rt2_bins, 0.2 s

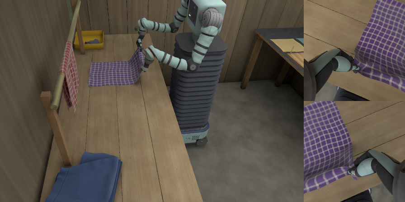R 417 -156 934, -11 77 -62, 40 -54 -74, 0, tips 14 31 105, 18 42 105, 4 36 104. L 416 127 932, -13 -77 -62, -40 -53 74, 0, tips 14 -40 104, 19 -45 106, 4 -36 104. Base. Camera 624 1588 1893, -14 -74 -66, -99 15 4

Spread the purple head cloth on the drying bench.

0 117 127 117 128 133 128 255 128 128 128 128 128 128 128 128 128 117 127 117 129 131 128 255 128 128 128 128 128 128 128 128 128 128 128 128
